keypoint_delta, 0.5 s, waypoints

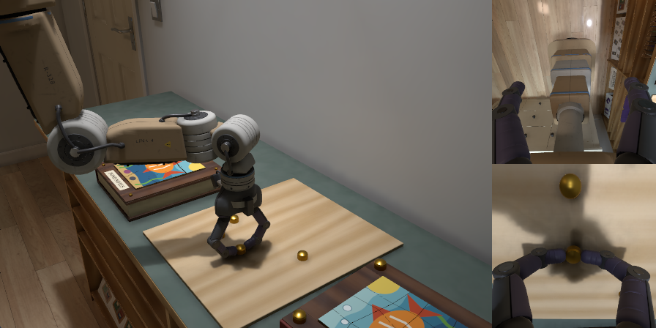R -25 541 728, 0 100 0, 85 0 53, 16, tips 0 -17 130, 0 15 130. L -701 221 804, 0 100 0, 84 0 55, 126, tips 0 75 146, 0 -74 147. Base. Camera 551, -1 44 90, 100 3 0

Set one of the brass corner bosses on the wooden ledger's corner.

R501480500511500508485500492t500504498i500494497 L499500500501500500501501500 B500500500
